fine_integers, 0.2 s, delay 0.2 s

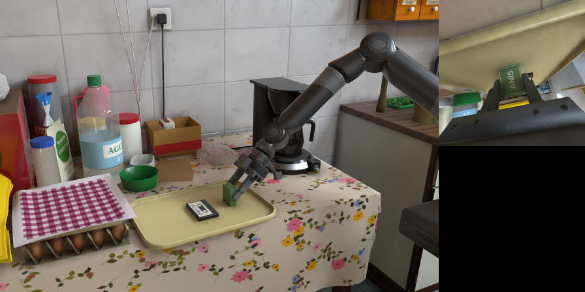R 409 625 42, -5 70 -71, -100 -7 0, 45. Camera -602 1100 605, 86 -37 -34, -40 -92 0
40887,62473,4197,-18348,17091,7595,4515

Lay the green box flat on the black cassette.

40709,63409,4967,-18539,16563,7085,4109
